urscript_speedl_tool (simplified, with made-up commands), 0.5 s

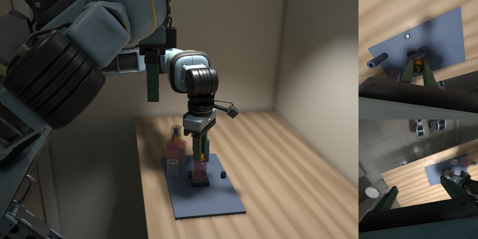R -50 223 730, 0 100 0, -5 0 100, 110. L 58 484 945, 0 100 1, -44 1 -90, 24. Camera 1379, 0 38 93, 100 0 0

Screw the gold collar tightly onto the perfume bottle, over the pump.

right: speedl(in_tool([0.000, 0.000, 0.000, 0.00, 0.00, 0.00]), a=5)
right: rq_move(0)
left: speedl(in_tool([0.000, -0.001, 0.001, 0.00, 0.01, 0.23]), a=5)
left: rq_move(222)
